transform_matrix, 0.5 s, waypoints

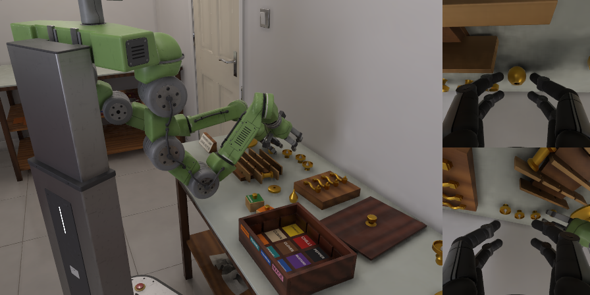R 543 -345 926, 67 -1 -74, 2 100 0, 52, tips 19 -34 147, 18 34 147, -18 34 146, -18 -34 146. L 695 -201 813, 57 -36 -74, 53 85 0, 43, tips 19 30 147, 18 -29 147, -18 -30 147, -18 29 147. Base. Camera -603 -954 1495, 71 57 -42, 62 -79 -2
right matrix: -0.738 0.024 0.674 0.543 0.020 1.000 -0.013 -0.345 -0.674 0.004 -0.739 0.926; gripper: 0.052; thumb: 0.019 -0.034 0.147; index: 0.018 0.034 0.147; middle: -0.018 0.034 0.146; ring: -0.018 -0.034 0.146
left matrix: -0.631 0.526 0.570 0.695 0.388 0.850 -0.356 -0.201 -0.672 -0.003 -0.740 0.813; gripper: 0.043; thumb: 0.019 0.030 0.147; index: 0.018 -0.029 0.147; middle: -0.018 -0.030 0.147; ring: -0.018 0.029 0.147
base: 0.000 0.000 0.000

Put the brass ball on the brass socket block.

right matrix: -0.738 0.024 0.674 0.543 0.020 1.000 -0.013 -0.345 -0.674 0.004 -0.738 0.926; gripper: 0.042; thumb: 0.019 -0.029 0.147; index: 0.018 0.029 0.147; middle: -0.018 0.029 0.146; ring: -0.018 -0.029 0.146
left matrix: -0.630 0.526 0.572 0.695 0.388 0.850 -0.356 -0.200 -0.673 -0.003 -0.739 0.809; gripper: 0.024; thumb: 0.019 0.019 0.147; index: 0.018 -0.017 0.147; middle: -0.018 -0.019 0.147; ring: -0.018 0.017 0.147
